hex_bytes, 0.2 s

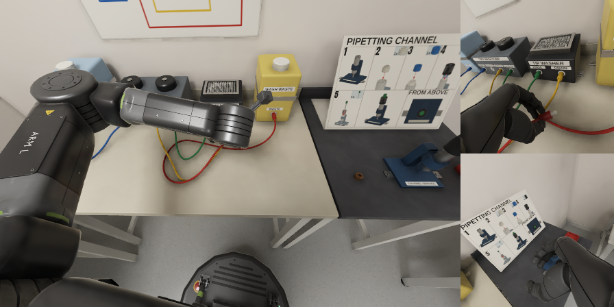R 394 179 221, -31 76 56, 93 13 34, 29, tips 15 25 125, 24 69 125, 7 69 126, -10 41 66, -22 39 59. L -14 405 360, 22 95 21, 64 2 -76, 7, tips 15 -38 123, 25 -61 126, 7 -59 125, -10 -43 56, -22 -42 51. Base. Head 12 46. Camera 483, -2 80 60, 100 3 0

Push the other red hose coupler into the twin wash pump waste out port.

7FF7FC7FD800800800B0380080080080080080080080080080080080080080080068A5EA7AC7E380E61EFFF7F389084180A7BA81D7FE7CB82880080080D800800800800800800800800
